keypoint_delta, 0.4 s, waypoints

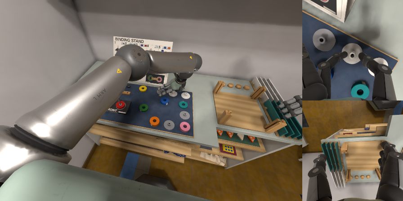R 575 355 232, 0 100 0, -98 0 20, 126, tips 0 -75 145, 23 74 147, 0 74 147, -23 74 147. L 152 557 549, -6 94 34, 98 0 18, 25, tips 0 23 144, 23 -103 129, 0 -20 146, -23 -103 129. Base. Head 12 50. Camera 595, 0 77 64, 100 0 0

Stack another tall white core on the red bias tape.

R500500500500500500500500500 L499504499477500496525500505t500494501i500500500m500508500r500500500 B500500500 E500500
